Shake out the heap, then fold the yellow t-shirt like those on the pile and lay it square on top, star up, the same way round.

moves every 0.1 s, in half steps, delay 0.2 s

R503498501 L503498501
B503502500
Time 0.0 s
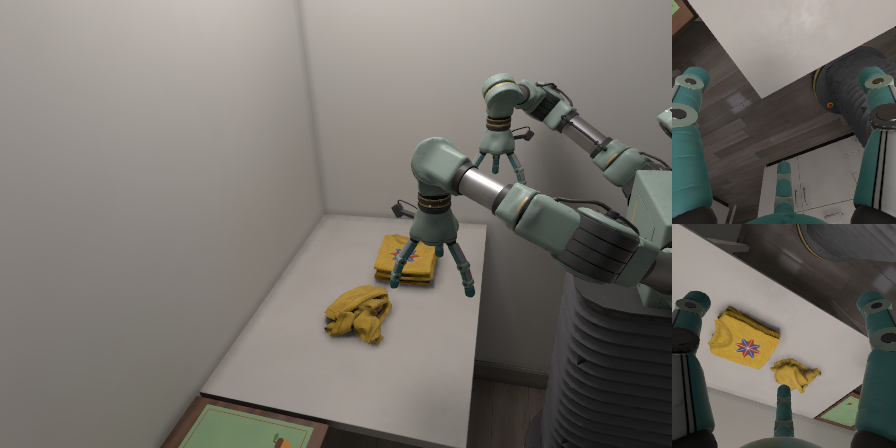C529 R599633538500600500468500405142t500418647i571541647m429541647e646595586 L540634439500600500532500595142t500582647i571459647m429459647e588592391

B510509500
B520518500
R493500494 B530527500
B539534501
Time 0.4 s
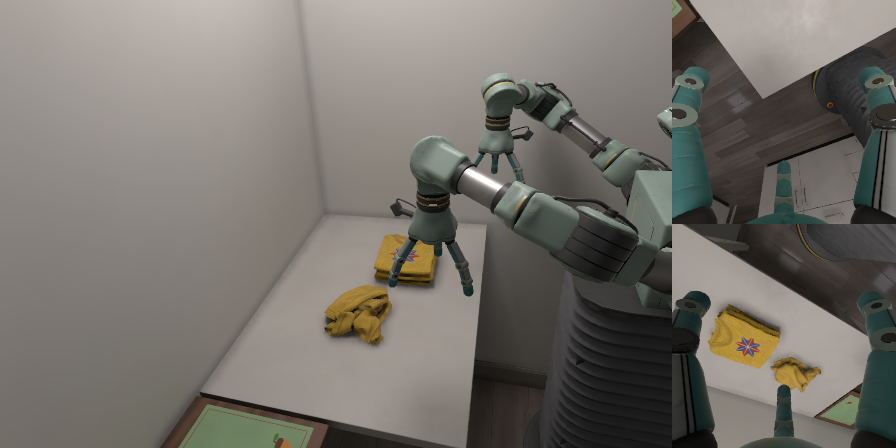C529 R598633538500600500469500405142t500418647i571541647m429541647e644595585 L539633439500600500532500595142t500582647i571459647m429459647e586592390

B545540501
L500498496 B549543501
B550544500
B549543500
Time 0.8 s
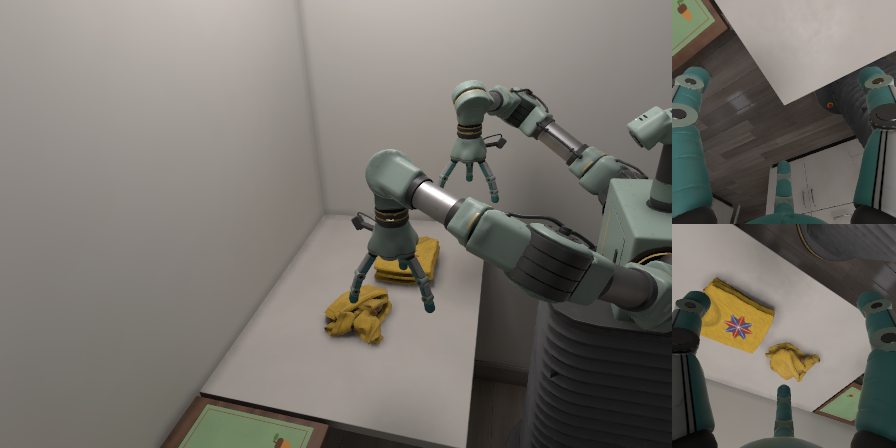C529 R575633528500600500469500405142t500418647i571541647m429541647e625595577 L516634429500600500531500595142t500582647i571459647m429459647e568592383

B545540500
B539535501
B532528501
B523520500
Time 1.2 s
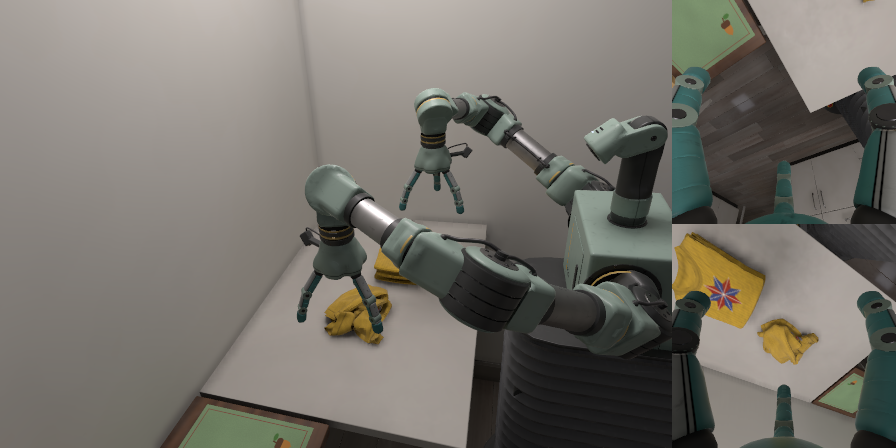C529 R551633518500600500469500405142t500418647i571541647m429541647e601595567 L492634418500600500531500595142t500582647i571459647m429459647e544592372

B512511500
hold
hold
hold
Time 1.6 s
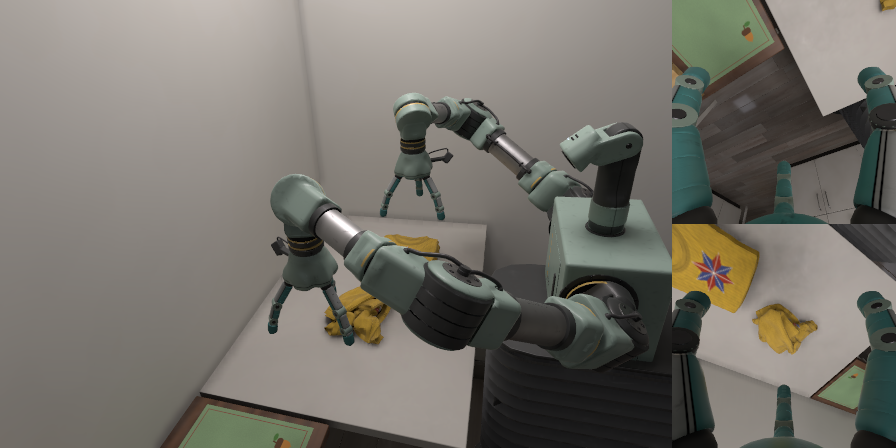C529 R541633513501600500469500405142t500418647i571541647m429541647e589595562 L482634414501600500531500595142t500582647i571459647m429459647e532592366

hold
hold
hold
hold
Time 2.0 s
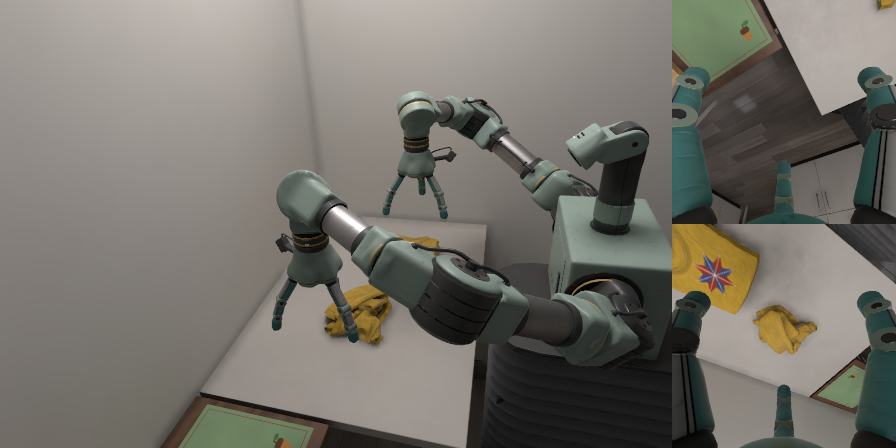C529 R543633514500600500469500405142t500418647i571541647m429541647e589595562 L484633414500600500531500595142t500582647i571459647m429459647e532592366

hold
hold
hold
hold
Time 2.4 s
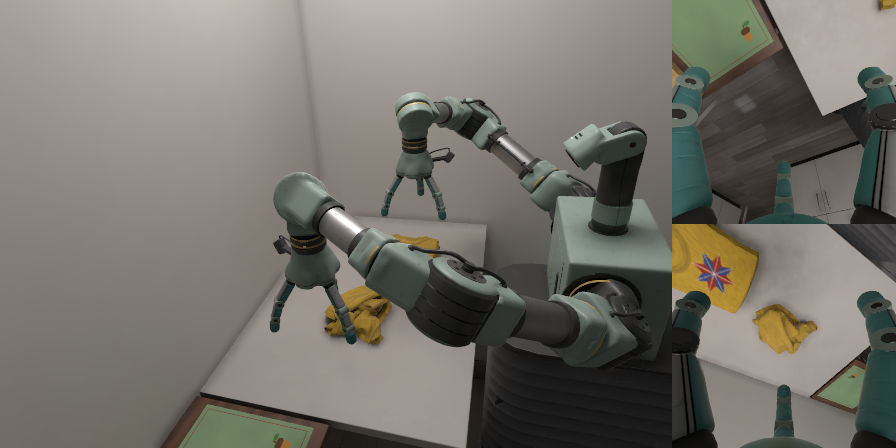C529 R542633513500600500469500405142t500418647i571541647m429541647e589595562 L483634414500600500531500595142t500582647i571459647m429459647e532592366

R500500500500498500500t500501500i499500500m501500500 Lt500499500i499501500m501500500
R495504498500492500500t500509500i492496500m508496500 L502502504500494500500t500491500i492505500m508505500
R490508498503482501500t500512500i490494500m510494500 L501506508500490500500t500488500i490506500m510506500
R483512496503476501500t500511500i491494500m509494500 L499510513500484500500t500489500i490505500m510506500
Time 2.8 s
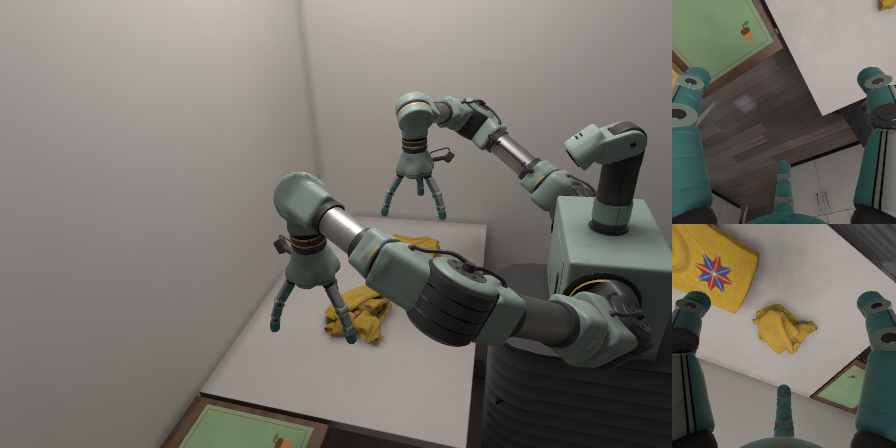C529 R542633514500600500469500405142t500419647i570541647m430541647e589595562 L483634414500600500531500595142t500581647i570460647m430459647e532592366

R480514498503472501500t500508499i491495499m509495499 L498514516500484500500t500492500i491505500m509505500
R477516497503470501500t500506500i491495500m509495500 L498514516500482500500t500494500i490505500m510506500
R479518496503470501500t500505500i491495500m509495500 L498514516500482500500t500495500i490506500m510505500
R479518496503468501500t500506500i490494500m510494500 L498514516500480500500t500495500i491506500m510505500
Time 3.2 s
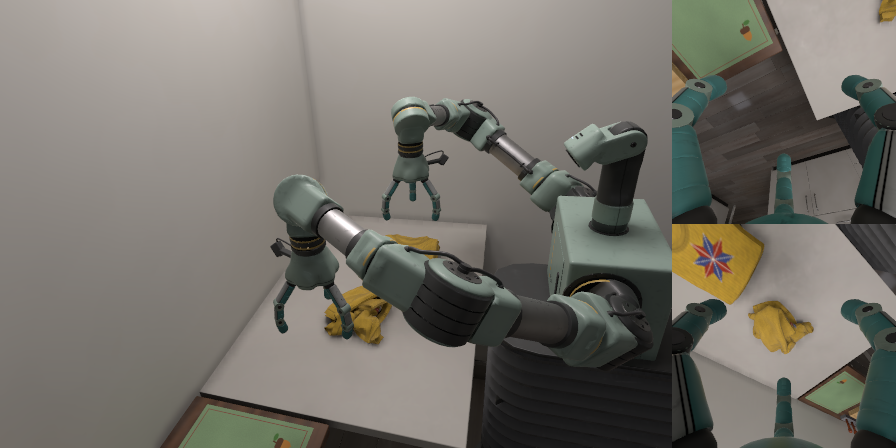C529 R539636513500600501483501401115t500433647i557533647m443533647e587596560 L483636416500600500523500597117t500567647i557467647m443467647e531593367

R477518497503468501500t500507500i490494500m510494500 L498516516501480502500t500493500i490506500m510506500
R475518498503466501500t500508500i490494500m510494500 L498516516501480502500t500492500i490506500m510506500
R474518496503466501500t500508500i490494500m510494500 L499516518501480502500t500492500i490506500m510506500
R474518496503464501500t500508500i490494500m510494500 L497516519500478500500t500492500i490506500m510506500
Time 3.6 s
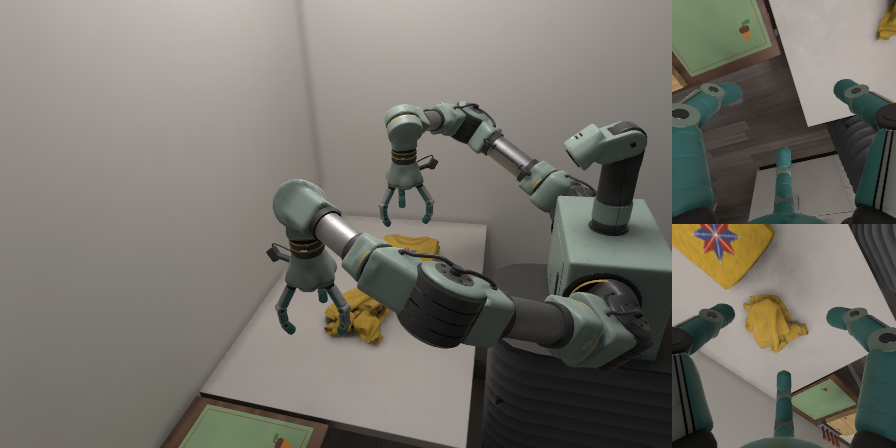C529 R534639513499600503502503400092t500441647i545526647m455526647e584596559 L482639419500600500511500599093t500559647i545474647m455474647e529595369

R474520496504464500500t500508500i496497500m504497500 L497516519500478500500t500491500i496502500m504503500
R474522496504464500500t500509500i495497500m505497500 L497516519500478500500t500492500i495503500m505503500
R474522496504462500500t500512500 L497518519500478500500t500489500
R472520496503462501500t500503500i494497499m506497499 L497518519500478500500t500497499i494504498m506504498
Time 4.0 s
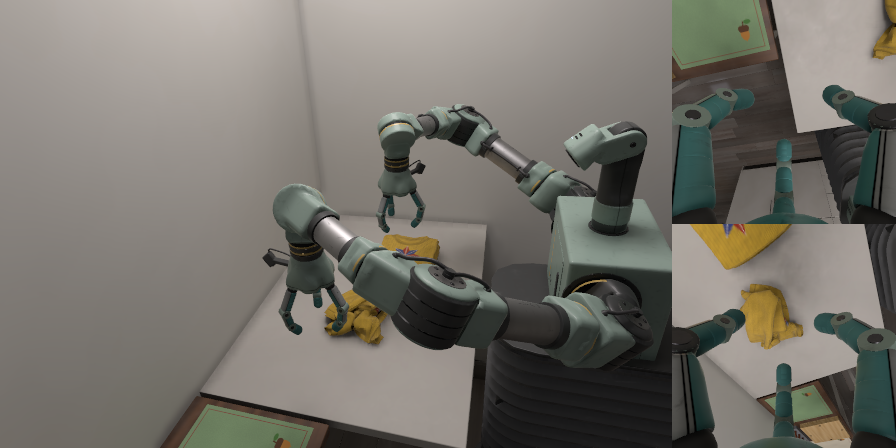C529 R529643512499600505524505403071t500451647i536520647m464520647e581597557 L481642422500600500498500600071t500548647i536480647m464480647e528597371

R472520496503462501500t500512497i481490494m519490494 L496518521500476500500t500487497i481510494m518510494
R471522497503462501500t500503499i497499499m503499499 L498518520500476500500t500497499i497501499m502501499
R472522495503460501500t500502500i505503501m495503501 L498518520500476500500t500489498i491505498m509505498
R470522495503460503500 L498518520500476500500t500502502i510495503m491495503
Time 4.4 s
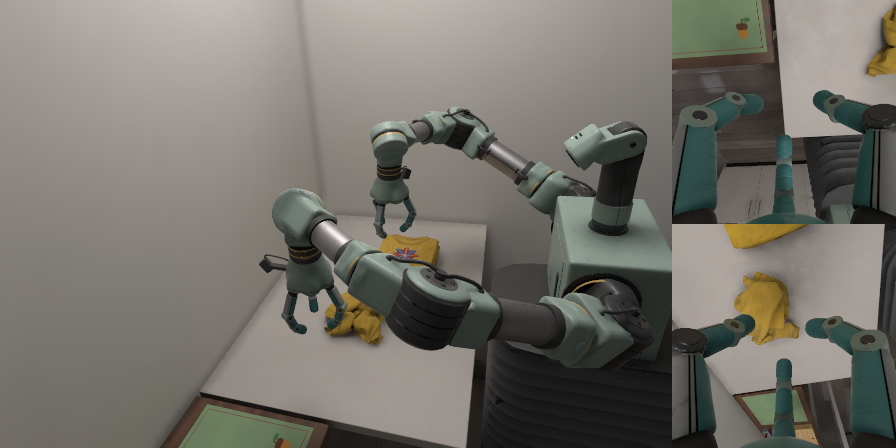C529 R524647511497600506545507411045t500463645i524514644m476514644e578598554 L480646426500600500485500599046t500537645i524486644m476486644e526599373

R472522495503460503500 L496520521500476500500t500502501
R470522495505460502500 L496520521501476502500
R472524496504458500500 L496520521501476502500
R470522495504458500500 L496520521500476500500
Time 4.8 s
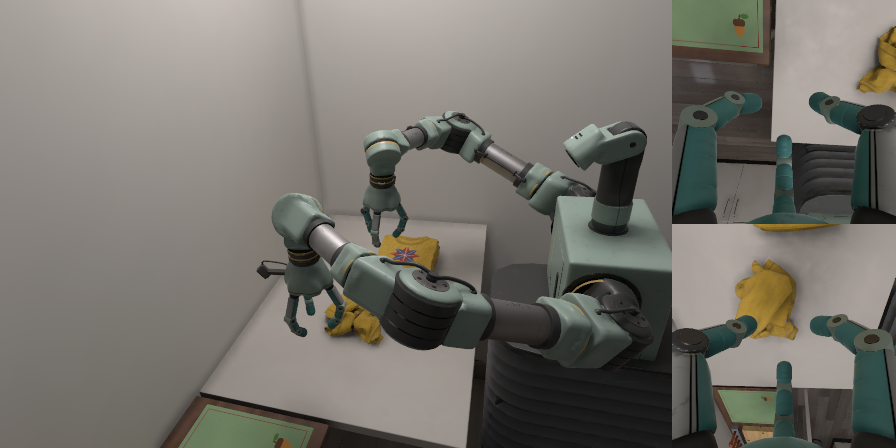C529 R518651510495600507565509424059t500462646i532519646m468519646e575600552 L479650429501600500470500596055t500537646i530483646m470483646e524601376

R470524495503458501500 L496518521500476500500
R470522495503460501500 L496518521500476500500
R471522497503460501500 L498520520500474500500
R472522496503458501500 L498520520500474500500
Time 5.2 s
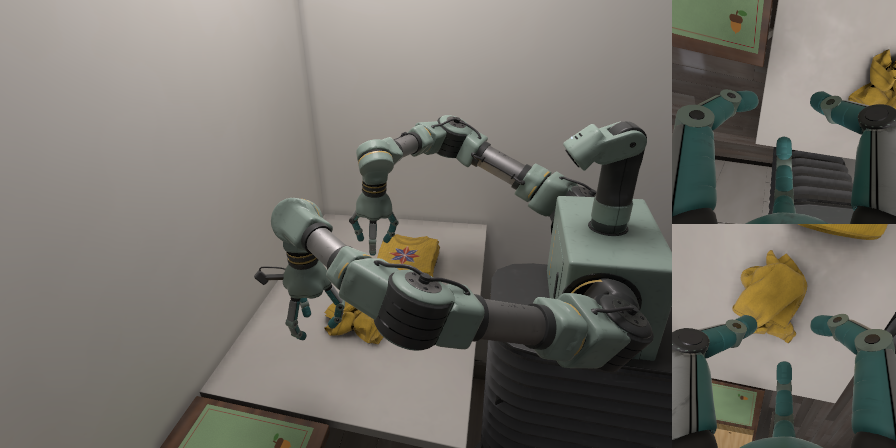C529 R513656509493599508582510443059t500462646i532519646m468519646e572602549 L477653433500600500457500590059t500537646i532482647m468482647e522604378

R471522497503458501500 L498520520500474500500
R471524497505458502500 L496520521501476502500
R470522495505460502500 L496518521501476502500
R472524495505460502500 L496520521500476500500
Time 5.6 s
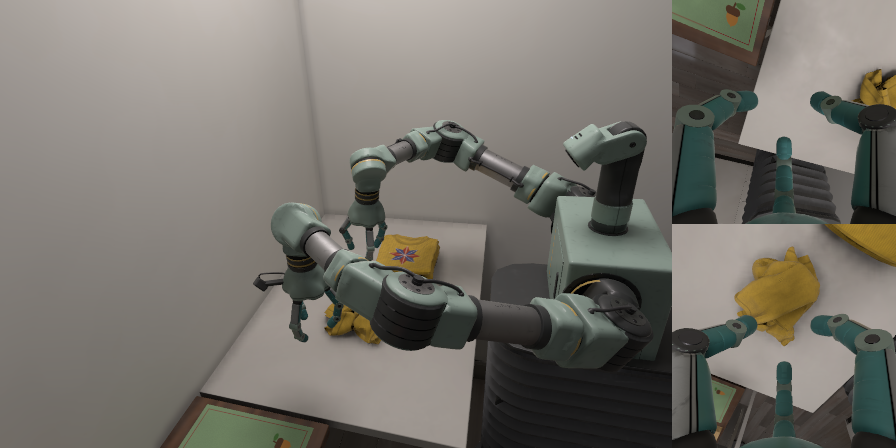C529 R507660509491599508593511465059t500462646i532519646m468519646e569604547 L476657436501600500443500582059t500537646i532482647m468482647e520607381

R472522495503460501500 L498518520500476500500
R472522496503460501500 L498518520500476500500
R471520497503462501500 L498518520498476501500
R472522496503462501500 L497518519500476500500
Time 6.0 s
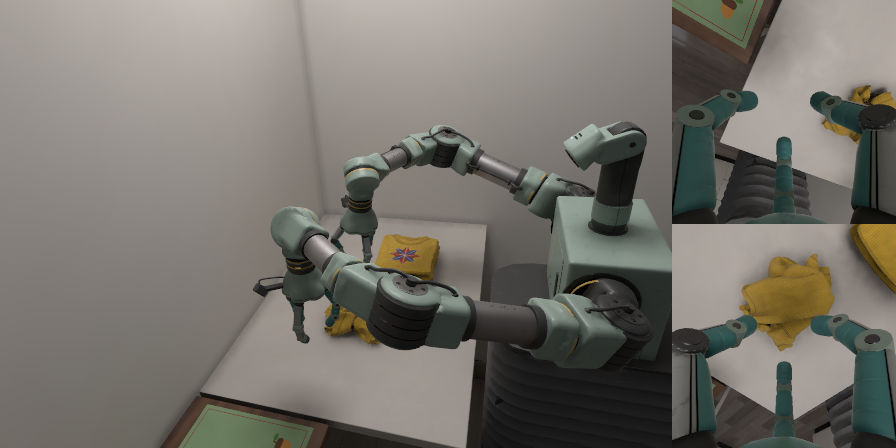C529 R502664508489599508599512489059t500462646i532519646m468519646e566607545 L475661440500600500432500573059t500537646i532482647m468482647e519609384

R472520496503462501500 L497518519500478500500
R474520496503462501500 L497518519501478502500
R472520496503464501500 L498518520501478502500
R475520498503464501500 L497516519500478500500
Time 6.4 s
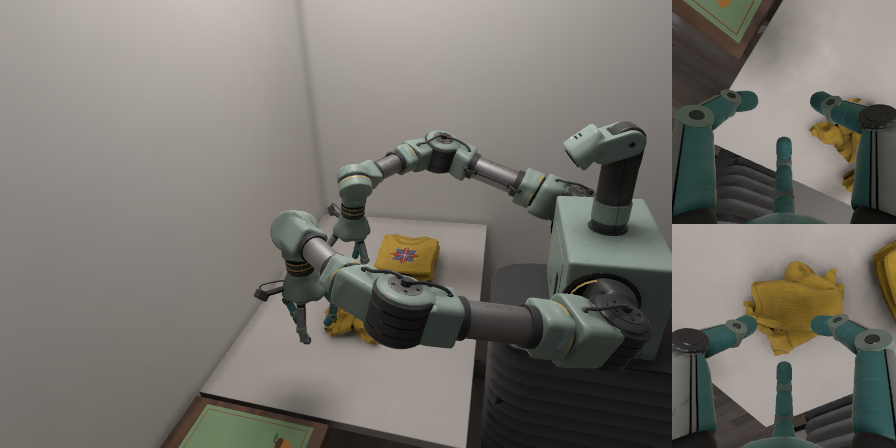C529 R496668507487599506598512512059t500462646i532519646m468519646e564609542 L474665443500600500422500563059t500537646i532482647m468482647e518612388

R475520498503464503500 L497516519500478500500
R475518498503466503500 L497516519500480500500
R477518497504466500500 L499516518500480500500
R477518497504468500500 L498514516500480500500
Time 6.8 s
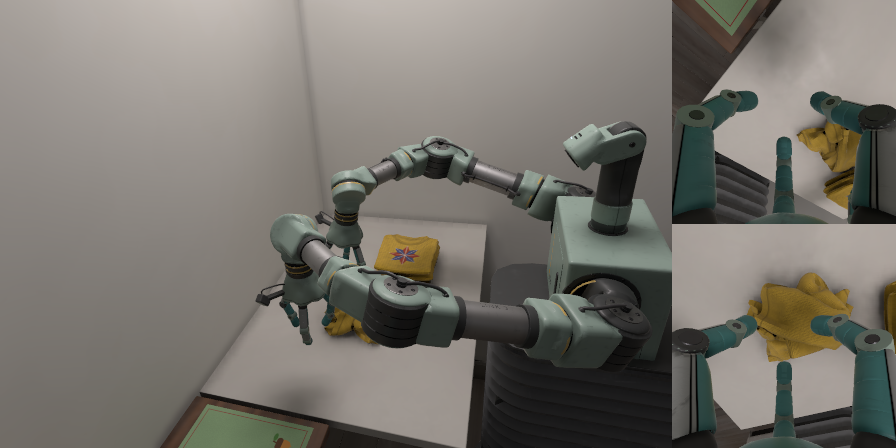C529 R491672507485599505593512534059t500462646i532519646m468519646e561612540 L473668447500600500415500552059t500537646i532482647m468482647e517614391

R477516497503468501500 L498514516500482500500
R479516496503470501500 L498514516501482502500
R480514498503470501500 L500514515501482502500
R481516497503472501500 L499512513500482500500
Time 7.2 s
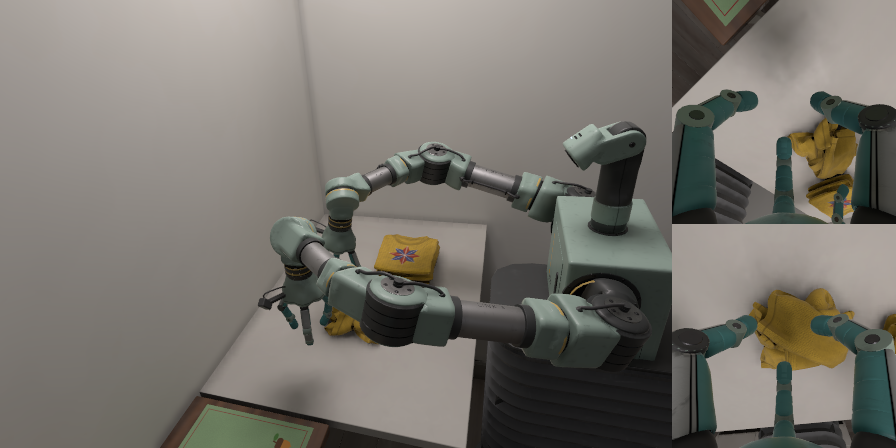C529 R486676506484599504585512551059t500462646i532519646m468519646e559615537 L472671450500600500409500542059t500537646i532482647m468482647e516617394

R481514497503474501500 L498512512500484500500
R488508498501482502500
L502502506
hold
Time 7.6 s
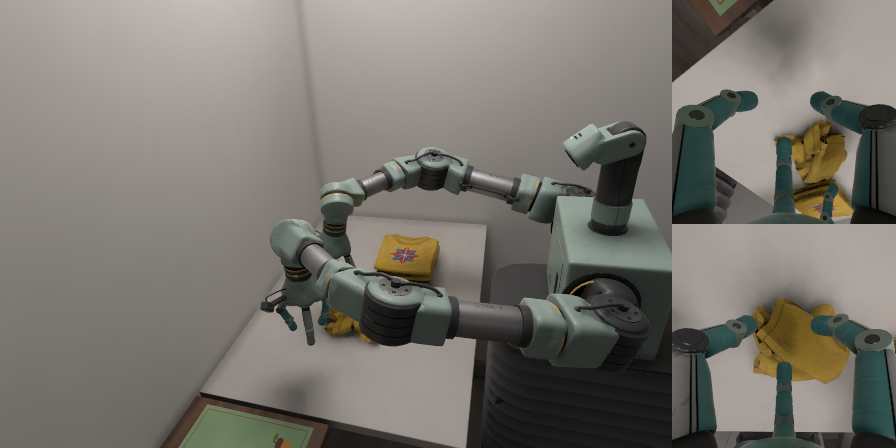C529 R483679505483599503575511565059t500462646i532519646m468519646e557617534 L471674452500600500405500533059t500537646i532482647m468482647e516619396

hold
hold
hold
hold
R504496500 L504496498
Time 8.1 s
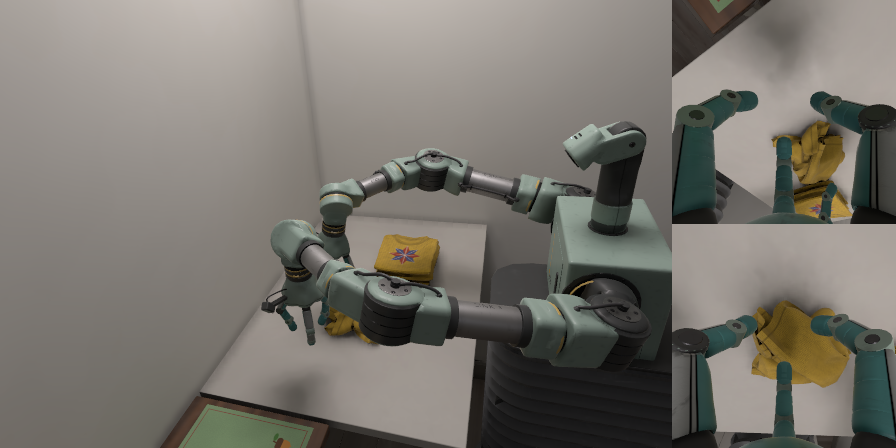C529 R482679505483598502574511567059t500462646i532519646m468519646e557618534 L471674452500600500405500532059t500537646i532482647m468482647e515619397

R507496501
L506494500
hold
L504496500
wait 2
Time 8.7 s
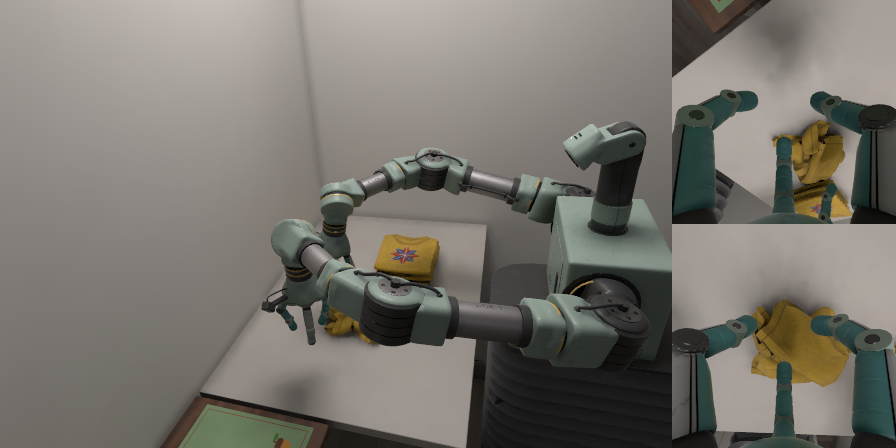C529 R483679505483598502574511567059t500462646i532519646m468519646e557618534 L472674452500600500405500532059t500537646i532482647m468482647e516619397

R498512501500500494500t500504500i496497500m504497500
R492528501498500490500
R487544501498500486500t500504500
R486550502497500484500t500504500i496498500m504498500
R488554503499500481500t500499500i499500500m501500500
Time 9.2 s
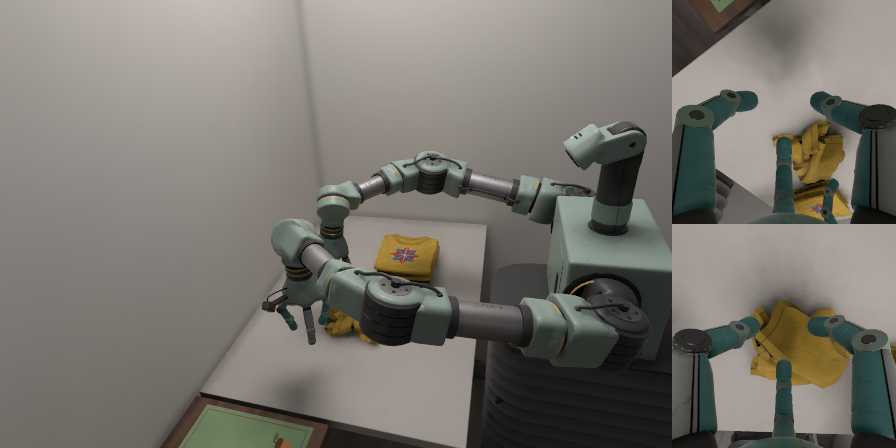C529 R482682506487599502574509567052t500466646i529517646m471517646e556619532 L472674452500600500405500532059t500537646i532482647m468482647e516619397

R492558501499500481500t500506498i491495497m509495497
R498560501498500486500t500502500i499499500m501499500
R502558499t500506499i493496498m507496498
R504556500t500499502i503502502m497502502
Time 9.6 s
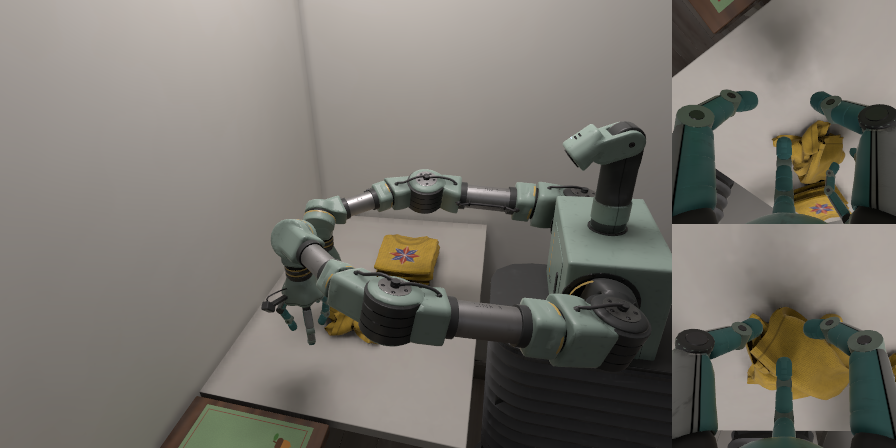C529 R479692506498600501575501566041t500470645i524514645m476514645e551627521 L471674452500600500405500532059t500537646i532482647m468482647e516619397

R506556500500500500500t500499501
R507552501
R507546501
R507530501
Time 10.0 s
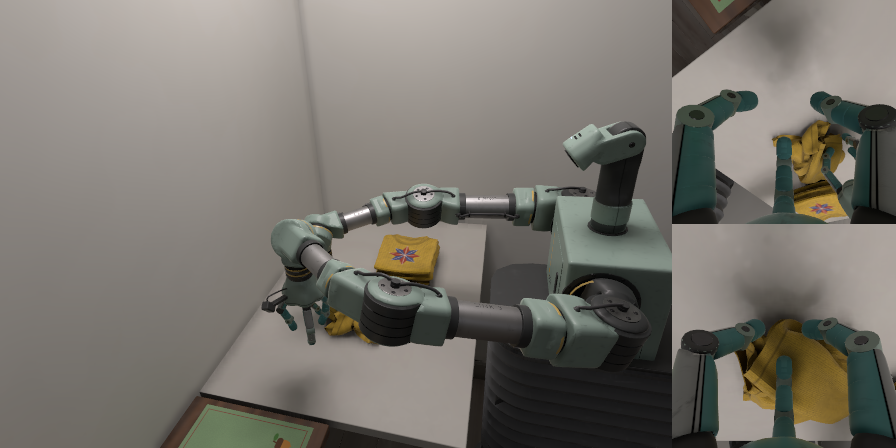C529 R479701506500600500575500566042t500470647i525514646m475514646e549635516 L471674452500600500405500532059t500537646i532482647m468482647e516619397

R506514500
hold
hold
hold
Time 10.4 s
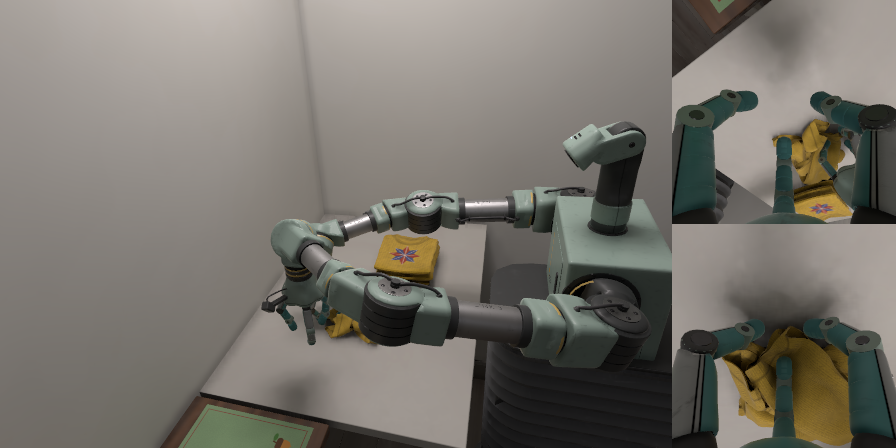C529 R479707506500600500575500566044t500470647i526515647m474515647e549639516 L471674452500600500405500532059t500537646i532482647m468482647e516619397

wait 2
R511496500
hold
Rm500500499
R507498501
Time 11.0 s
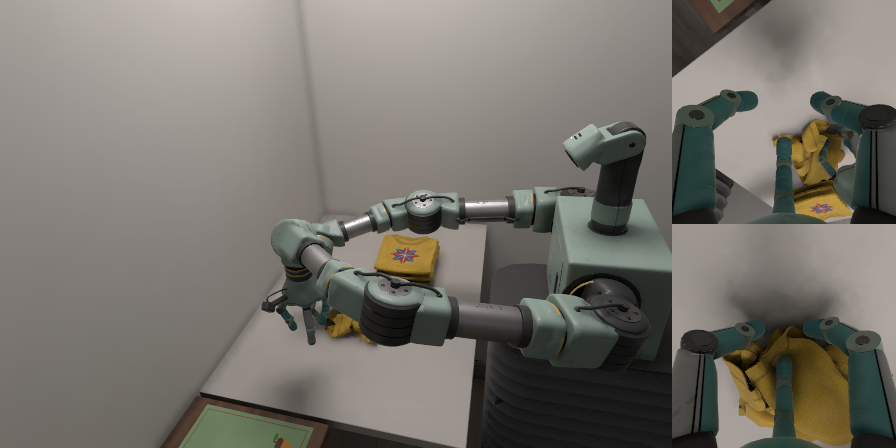C529 R479707506500600500575500566044t500470647i526515647m474515647e549639516 L471674452500600500405500532059t500537646i532482647m468482647e516619397

Rm499500500
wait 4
R507500501
R507504501
R507506501
R506504500
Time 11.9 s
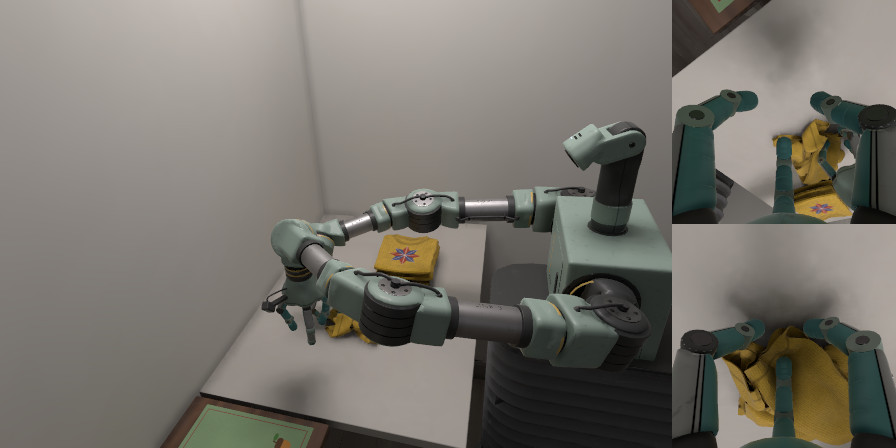C529 R479707506500600500575500566044t500470646i526515647m474515646e549639517 L471674452500600500405500532059t500537646i532482647m468482647e516619397

R506504500
hold
hold
Rm499501501
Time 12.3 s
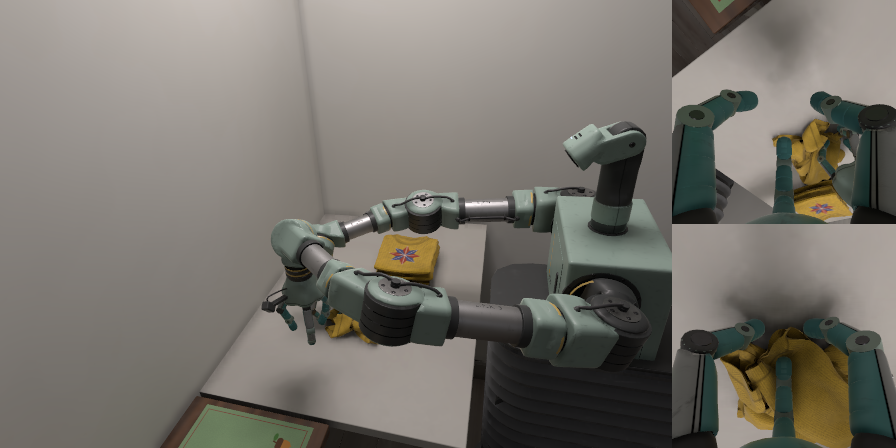C529 R479708506500600500575500566044t500470646i526515647m474515646e549640516 L471674452500600500405500532059t500537646i532482647m468482647e516619397

hold
R507502501m498501502
hold
hold
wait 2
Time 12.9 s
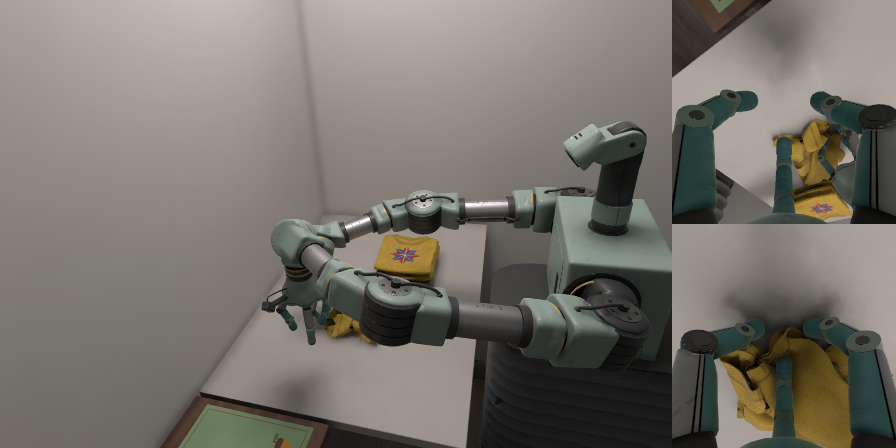C529 R479709506500600500575500566043t500470646i526515647m475514646e549640517 L471674452500600500405500532059t500537646i532482647m468482647e516619397

R504504500m497502501
hold
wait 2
Rm496502502
hold
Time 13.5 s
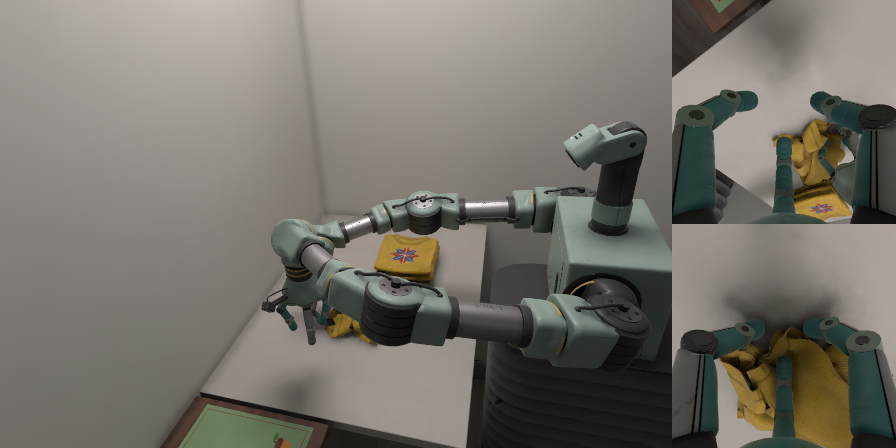C529 R479709506501600500575500566044t500470646i526515647m475515646e549640516 L471674452500600500405500532059t500537646i532482647m468482647e516619397

hold
Rt500501500i499499499m498501501
Rt500505500i495497500m503498501
Rm504498500
Rt500505500m504498500
R505502502t500505500i495497500m504497500
Rt500505500i495497499
Rt500505500i495497500m503498501
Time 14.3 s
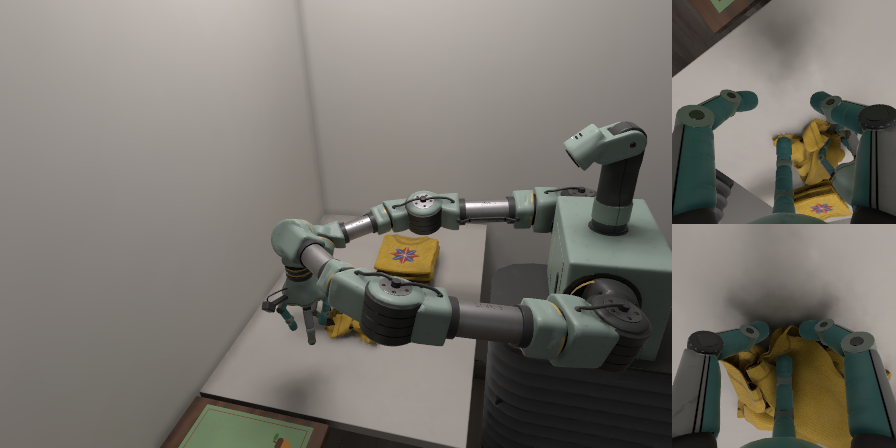C529 R479709506501600500575500566035t500475646i522513647m478513646e549640516 L472674452500600500405500532059t500537646i532482647m468482647e516619397

Rt500505500i495497500m503498501
Rt500505500m503498500
Rt500505500i495497500m504498500
Rt500505500i495497499m504498500
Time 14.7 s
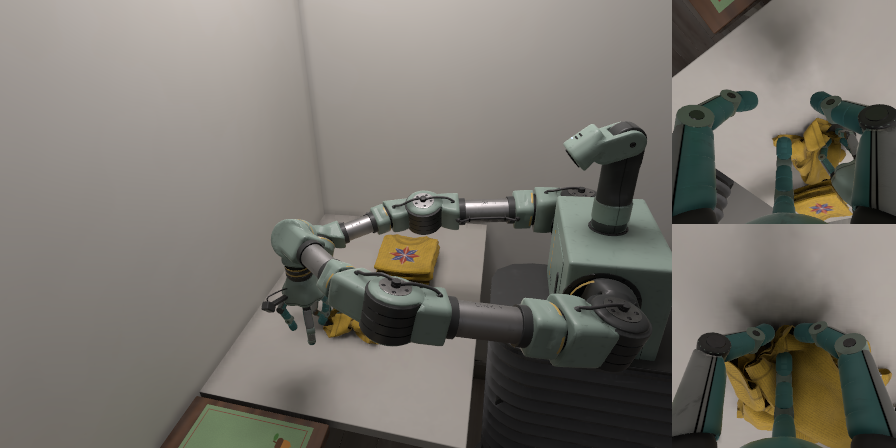C529 R479709506501600500575500567024t500481647i517510647m481511646e549640516 L472674452500600500405500532059t500537646i532482647m468482647e516619397

Rt500505500i495497499
Rt500505500i495497500m503498501
Rt500505500i495497500m504498501
Rt500506499i495497499m499500500
